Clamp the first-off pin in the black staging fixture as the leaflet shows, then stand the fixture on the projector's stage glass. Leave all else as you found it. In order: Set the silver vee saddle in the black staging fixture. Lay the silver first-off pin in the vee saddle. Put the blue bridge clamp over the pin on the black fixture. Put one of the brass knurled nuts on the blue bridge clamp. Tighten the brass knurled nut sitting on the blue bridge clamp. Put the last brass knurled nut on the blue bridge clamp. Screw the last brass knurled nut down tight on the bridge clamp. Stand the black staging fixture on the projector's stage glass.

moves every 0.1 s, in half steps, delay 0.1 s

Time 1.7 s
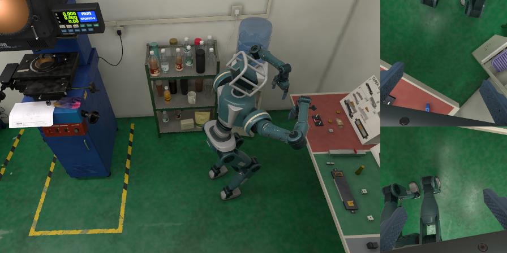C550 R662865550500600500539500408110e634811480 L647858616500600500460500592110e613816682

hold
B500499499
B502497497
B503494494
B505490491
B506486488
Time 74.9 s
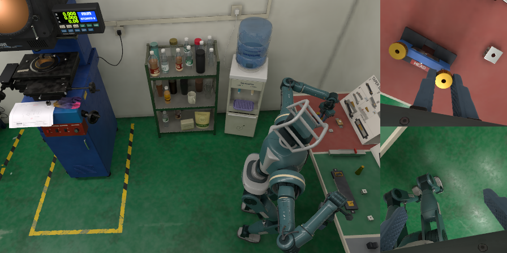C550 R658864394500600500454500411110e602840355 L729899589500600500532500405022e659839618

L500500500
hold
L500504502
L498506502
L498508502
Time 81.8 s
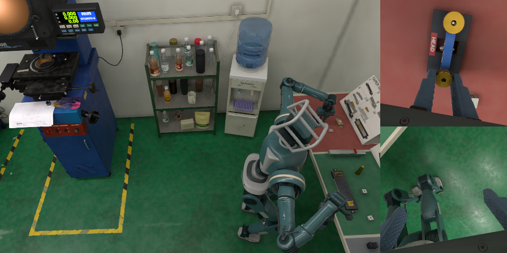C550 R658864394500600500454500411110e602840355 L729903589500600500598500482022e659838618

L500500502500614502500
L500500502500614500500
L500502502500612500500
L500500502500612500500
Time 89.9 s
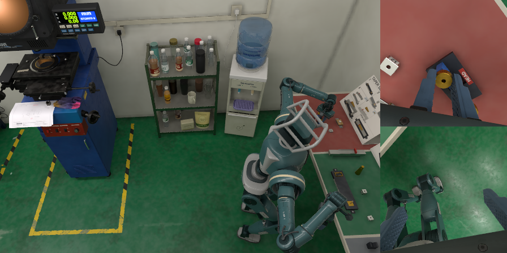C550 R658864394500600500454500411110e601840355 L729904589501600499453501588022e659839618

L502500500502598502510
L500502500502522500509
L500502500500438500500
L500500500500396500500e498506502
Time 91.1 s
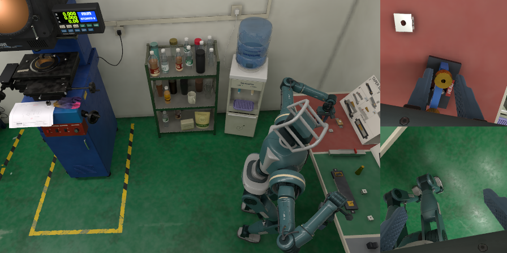C550 R658864394500600500454500411110e602840355 L729904589500600500400500502031e659839618

L500500500500388498500
L500500500502386498500
L500500500502388500500
L500500500500386500500
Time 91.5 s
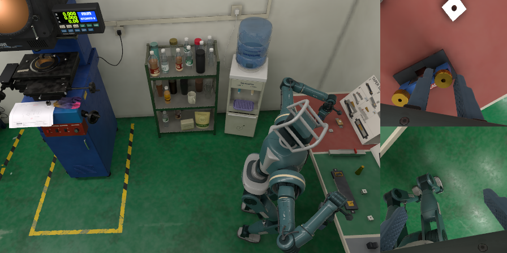C550 R658864394500600500454500411110e602840355 L729904589500600500431500428031e659839618

L500500500500386498500
L500500500500386498500e500504500
L500500500500388498500
L500500500500388500500
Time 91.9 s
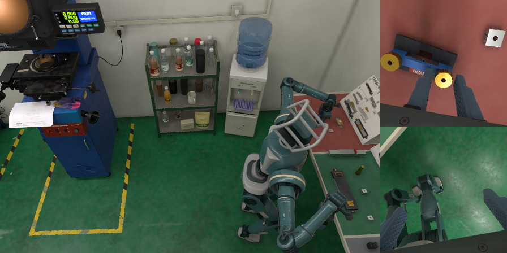C550 R658864394500600500454500411110e602840355 L729904589500600500507500400031e659839618

L500500500500386500500
L502500500500388500500
L500500500502388500500
L500500500502388500500
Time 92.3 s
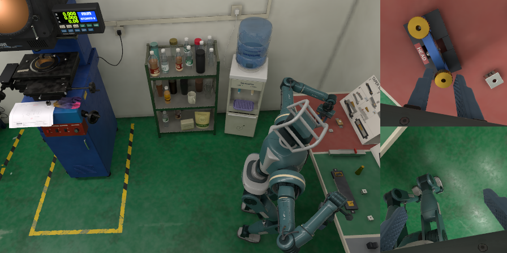C550 R658864394500600500454500411110e602840355 L729904589500600500578500437031e659838618

L500500500500388498500
L500500500500386498500e500504500
L500500500500388500500
L500500500500388500500
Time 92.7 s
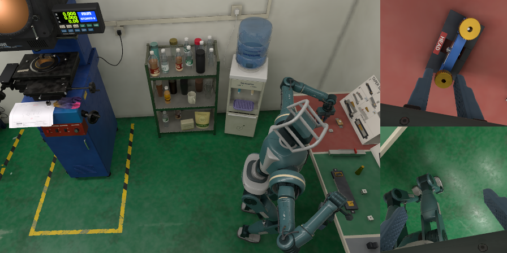C550 R658864394500600500454500411110e602840355 L729904589500600500599500515031e659838618

L500500500500394500500
L500500500500432498500
hold
L500500500500496500500
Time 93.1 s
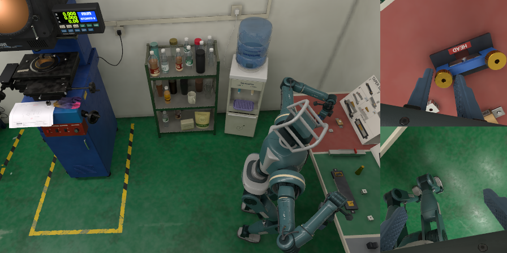C550 R658864394500600500454500411110e602840355 L729904589500600500566500575031e659838617

hold
hold
L500500500500546500485
L500500500500592502500
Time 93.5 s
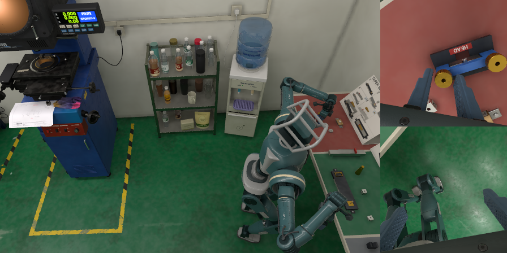C550 R658864394500600500454500411110e602840355 L729904589500600500565500576031e659838617

L500500500500612502500
L500500500500614500500
L498500500500614500500e500506500
L500500500500612502492
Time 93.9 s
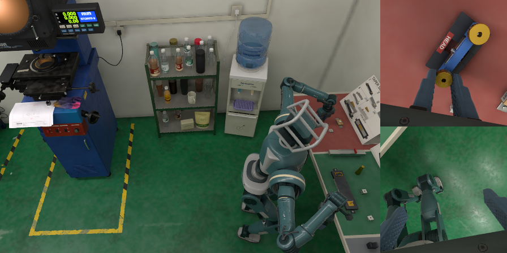C550 R658864394500600500454500411110e602840355 L729904589500600500599500512023e659838617

L500500500500612502500
L500500500500612502500
L500500500500614500500
L500500500500614500500
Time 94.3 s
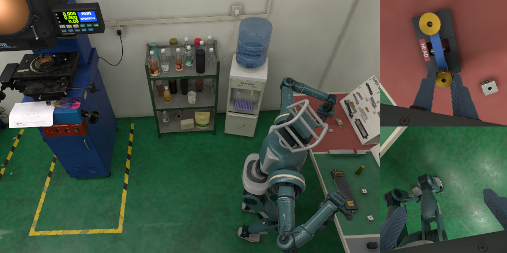C550 R658864394500600500454500411110e602840355 L729904589500600500577500436023e659839618

L500500500500614502500
L500500500500614502500
L500500500500612502500
L500500500500612500500e502506500
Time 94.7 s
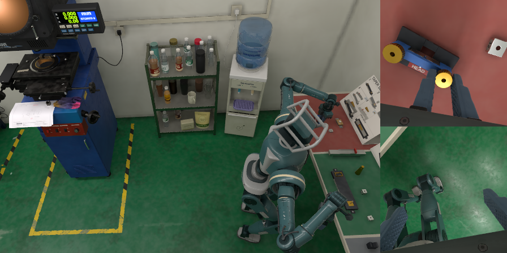C550 R658864394500600500454500411110e602840355 L729904589500600499504499400023e659838618

L500500500500612500500
L500500500500614500500
L500500498500612500500
L500500498500612502500
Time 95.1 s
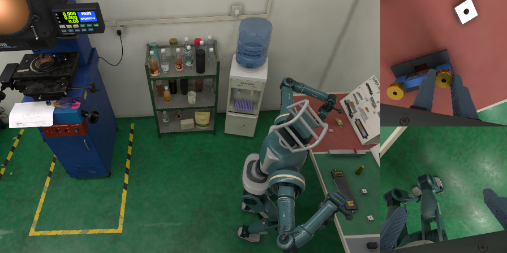C550 R658864394500600500454500411110e601840355 L729904589500600500429500430023e659839618

L500500498500614502500
L500500500500614502500
L500500500500614500500
L500500500500612502500e498508502
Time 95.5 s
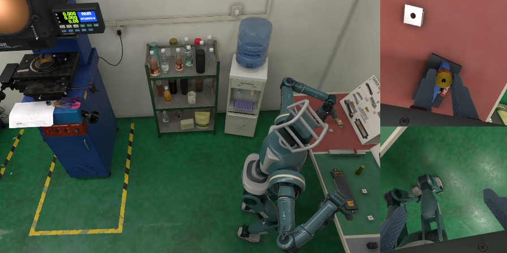C550 R658864394500600500454500411110e601840355 L729904589500600500400500504023e659838618

L500500498500612502500
L500500498500612502500
L500500500500614502500
L500500500500612502500
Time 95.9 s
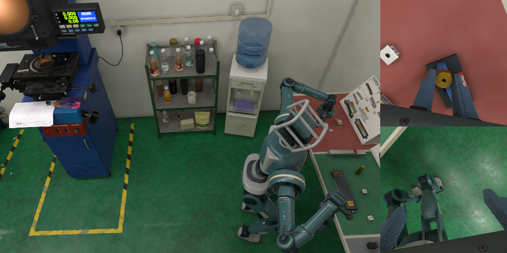C550 R658864394500600500454500411110e602840355 L729904589500600500436500576023e659839618

L500500500500612502500
L500502500500598500510
L500500500502522500509
L498500500502438500500
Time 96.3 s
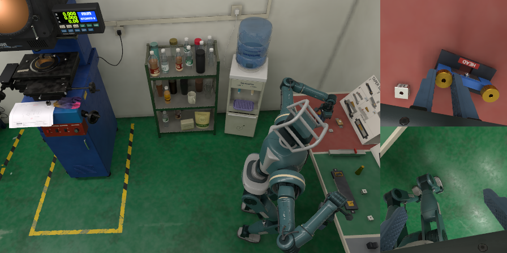C550 R658864394500600500454500411110e602840355 L729904589500600499509501600026e659839618

L500500500500396500500
L500500502500388500500e502504500
L500500500500388500500
L500500500500388500500
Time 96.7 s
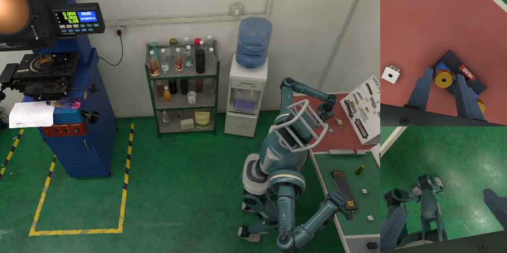C550 R658864394500600500454500411110e602840355 L729904589500600500450500587032e659839618

L500500500500386500500
L500500500502386498500
L500500500502388498500
L500500500500388500500e498506502
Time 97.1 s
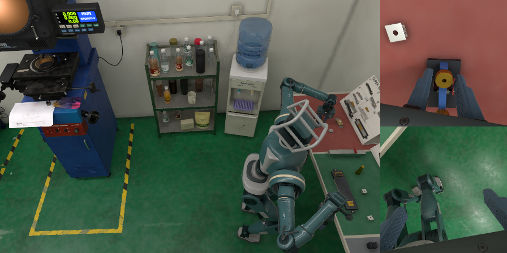C550 R658864394500600500454500411110e601840355 L729904589500600500402500522032e659839618

L500500500500386500500
L500500500500386498500
L500500500500388498500
L500500500500388500500
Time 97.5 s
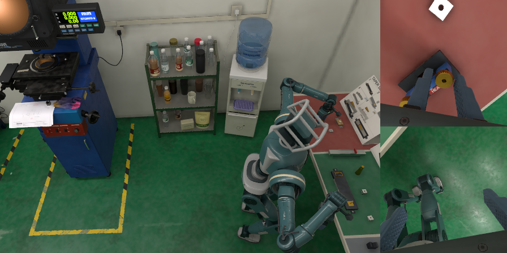C550 R658864394500600500454500411110e602840355 L729904589500600500418500443032e659839618

L500500500500388500500
L500500500502388500500
L500500500502388498500
L500500500500388498500
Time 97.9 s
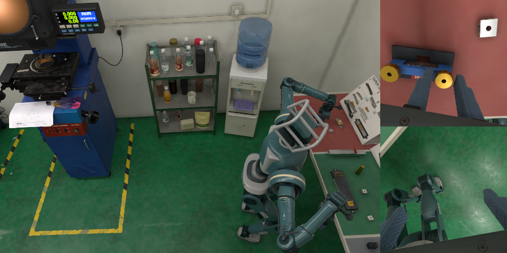C550 R658864394500600500454500411110e602840355 L729904589500600500486500401032e659838618

L500500500500388498500e498504500
L500500500500388500500
L500500500500388500500
L500500500500386500500
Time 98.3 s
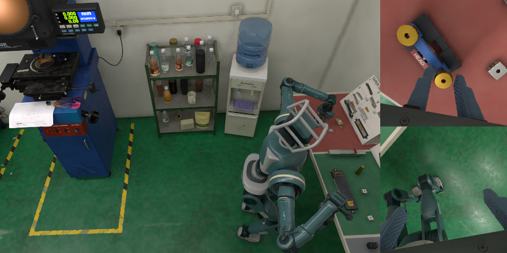C550 R658864394500600500454500411110e602840355 L729904589500600500563500422032e659839618

L500500500500388500500
L500500500502386498500
L500500500502388498500
L500500500500388500500e498506502
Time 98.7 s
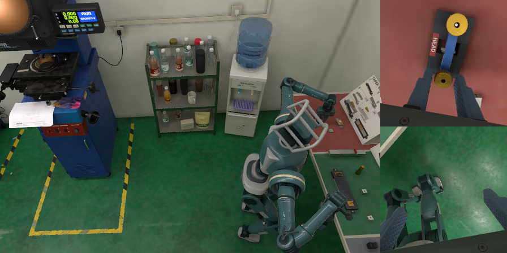C550 R658864394500600500454500411110e602840355 L729904589500600500600500495032e659838617

L500500500500388500500
L502500500500396498500
L500500500500432500500
hold
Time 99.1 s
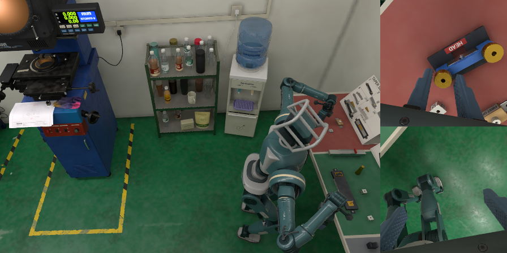C550 R658864394500600500454500411110e602840355 L729904589500600500573500568032e659838618

hold
hold
L500500500500542500478
L500502500500586500500
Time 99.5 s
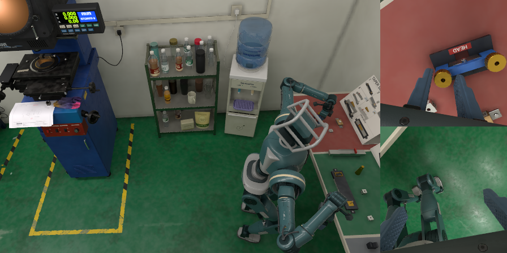C550 R658864394500600500454500411110e602840355 L729904589500600500565500576032e659838618

L500502500500604500500
L500504500500604500500
L500506500500604502500
L500508500500604502500
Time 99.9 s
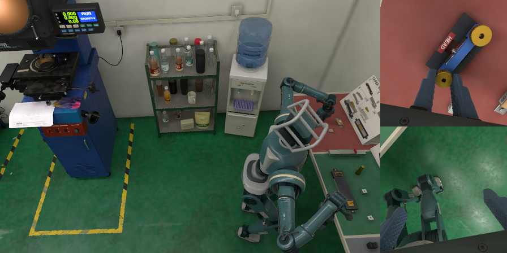C550 R658864394500600500454500411110e602840355 L729904589500600500598500518022e659838618

L500510500500604502500
L500512500500606502500e502506500
L500512500500604502500e498510502
L500514500500604502500
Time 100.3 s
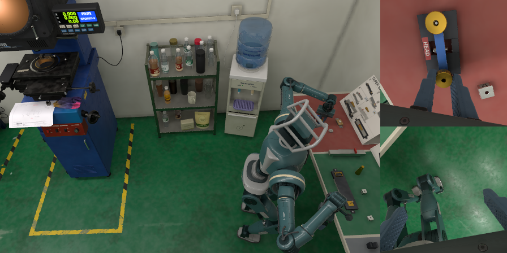C550 R658864394500600500454500411110e602840355 L729904589501600500583500445022e659838618

L500516500500606502500
L500516500500606502500
L500516500500604502500
L500516500501604504500
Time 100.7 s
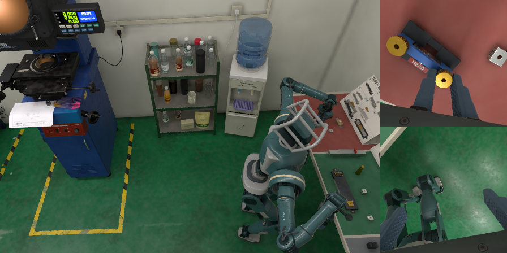C550 R658864393501600500454500411110e602840355 L729904589501600500522500402022e659839618

L500516500501604504500
L500516500500606502500
L500516500500606502500
L500516500500604502500
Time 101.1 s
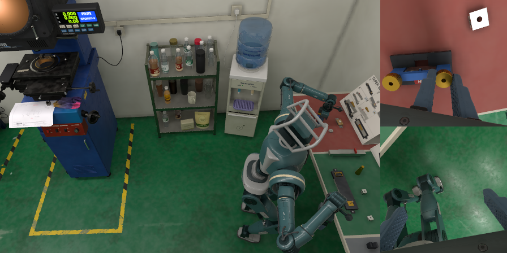C550 R658864393501600500454500411110e602840355 L729904589501600500448500415022e659838618

L500516500500604502500
L500516500500604502500e504508499
L500516500501606504500e502514502
L500516500501602504500e506506499
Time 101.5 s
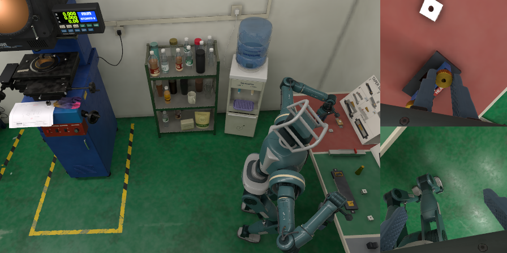C550 R658864393500600500454500411110e602840355 L729904589501600500403501474022e659838618

L500516500500584502500e504502499
L500516500500564502500
L500516500500554502500
L500516500500552502500
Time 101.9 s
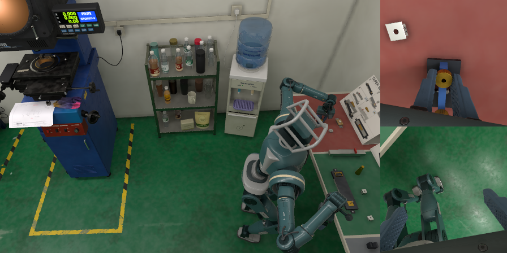C550 R658864393501600500454500411110e602840355 L729904589501600500407501536022e659839618

L500516500500552502500
L500516500500552502500
L500516500500552502500
L500516500501552504500
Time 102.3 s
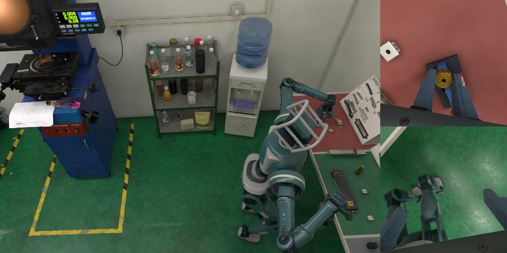C550 R658864393501600500454500411110e602840355 L729904589501600500427501568022e659839618

L498516500501552504500
L498516500500552502500
L498516500500552502500
L500516500500552502500
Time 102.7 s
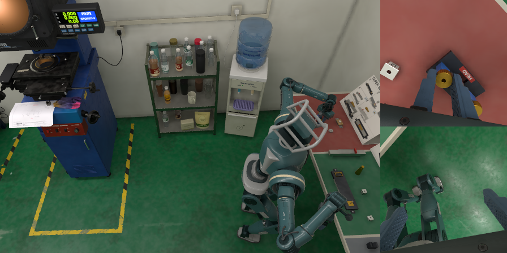C550 R658864393501600500454500411110e602840355 L729904589501600500457500590022e659839618

L500516500500552502500
L498516500500552502500
L498516500501552504500
L498516500501548504500
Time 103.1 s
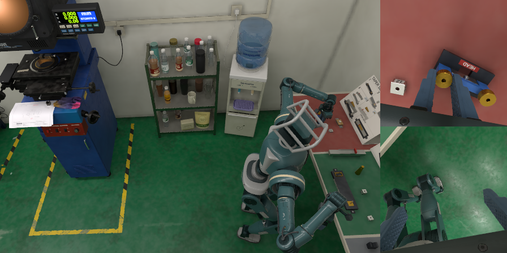C550 R658864393501600500454500411110e602840355 L729904589501600500494500600022e659839618

L498516500500532502500
hold
hold
hold
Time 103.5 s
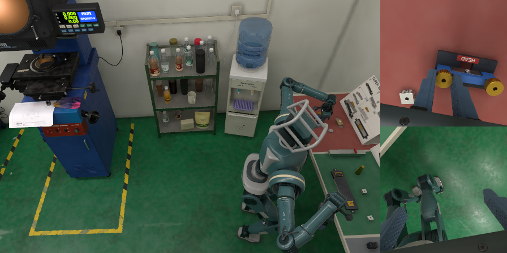C550 R658864393501600500454500411110e602840355 L729904589501600500518500598022e659839618

L498508500
L498502500500492502510
L498500500500460502509
L500500500500424500500
L500500500500404500500e502504500
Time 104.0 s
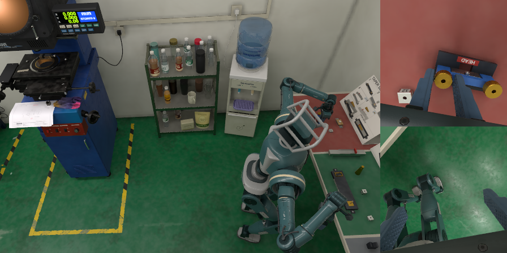C550 R658864394500600500454500411110e602840355 L729904589500600500507500600031e659839618

L500500500500402500500
L500500500500402500500
L500500500502402500500
L500500500502402498500
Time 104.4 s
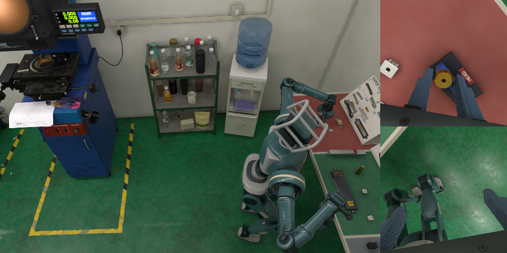C550 R658864394500600500454500411110e601840355 L729904589500600500440500580031e659839618

L500500500500402498500
L500500500500402498500
L500500500500402500500e498508502
L500500500500404500500
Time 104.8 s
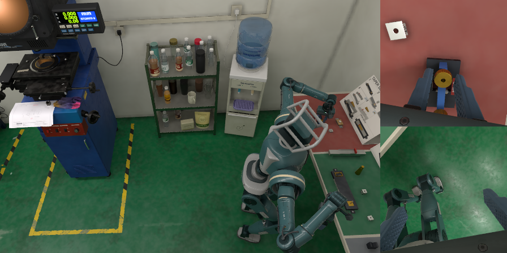C550 R658864394500600500454500411110e601840355 L729904589500600500402500520031e659838617

L502500500500404498500
L500502500500402500500
L500500500500408500500
L500500500500442500500
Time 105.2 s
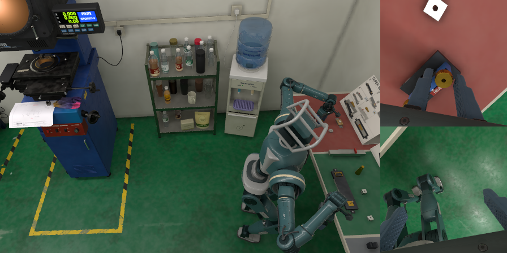C550 R658864394500600500454500411110e602840355 L729904589500600500413500451031e659839618

hold
hold
hold
L500500500500522500478
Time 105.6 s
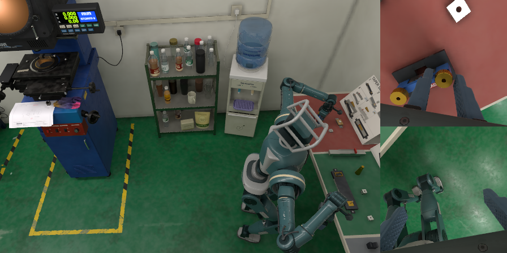C550 R658864394500600500454500411110e602840355 L729904589500600500428500430031e659839618

L500500500500542500500
L500502500500552500500
L500504500500552500500
L500506500500552500500
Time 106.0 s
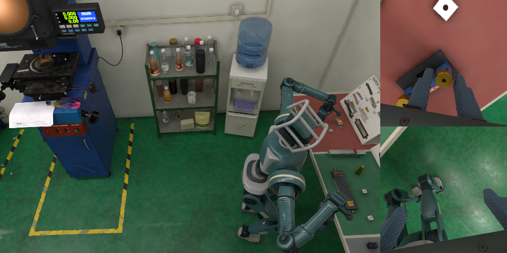C550 R658864394500600500454500411110e602840355 L729904589500600500413500450031e659839618

L500506500500552500500
L500506500500552500500
L500508500500552500500
L500510500500552500500
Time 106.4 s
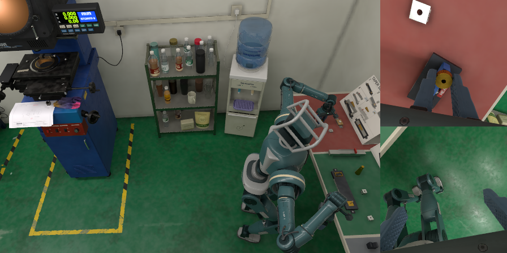C550 R658864394500600500454500411110e602840355 L729904589500600500401500486022e659839618

L500510500500552502500
L500512500500552502500
L500512500500552502500
L500512500500554502500
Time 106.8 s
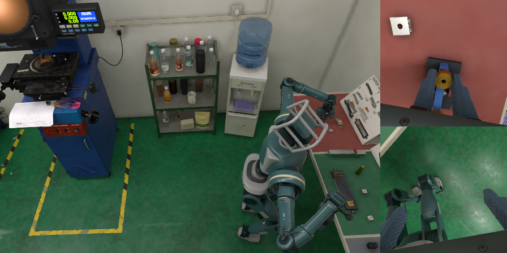C550 R658864394501600500454500411110e602840355 L729905589500600500403500524022e659838618

L500512500500552502500
L500512500500540502500
L502502502500494500500
hold
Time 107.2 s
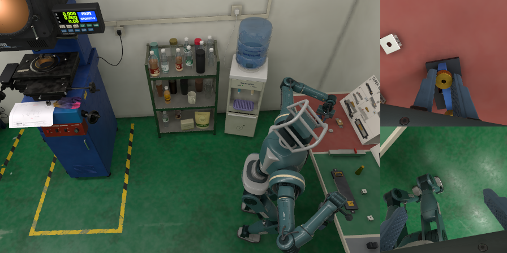C550 R658864394501600500454500411110e602840355 L729905589500600500416500554022e659838617

L500502500
hold
hold
L500494500
L498486500500498500511
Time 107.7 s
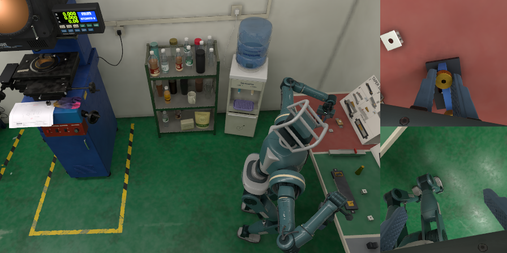C550 R658864394500600500454500411110e602840355 L729905589500600500412500548022e659838617

L500486500
hold
hold
L500496500
